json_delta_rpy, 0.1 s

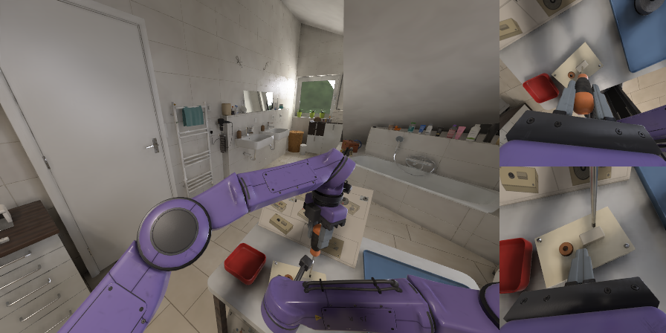R 489 -42 56, 65 -21 -73, -31 -95 -1, 0. L 524 -82 234, 0 0 -100, -82 -57 0, 29. Base. Camera 137 21 590, 90 21 -38, 23 -97 0

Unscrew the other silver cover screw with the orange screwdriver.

{"left": {"position": {"x": -5.6, "y": -4.4, "z": -0.3}, "rotation": {"roll": 0.0, "pitch": -0.1, "yaw": -11.8}, "grip": 0.00}}
